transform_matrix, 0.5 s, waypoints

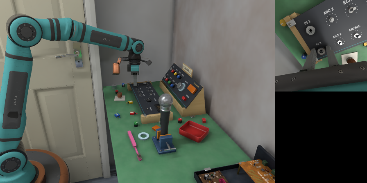R 631 444 57, 0 0 -100, 7 -100 0, 28. Camera 730 -729 571, -7 90 -44, 100 7 -1
matrix: 0.997 0.075 0.001 0.631 0.075 -0.997 0.002 0.444 0.001 -0.002 -1.000 0.057; gripper: 0.028

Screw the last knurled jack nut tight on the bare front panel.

matrix: 0.997 0.083 -0.001 0.631 0.083 -0.997 0.000 0.444 -0.001 0.000 -1.000 0.057; gripper: 0.000
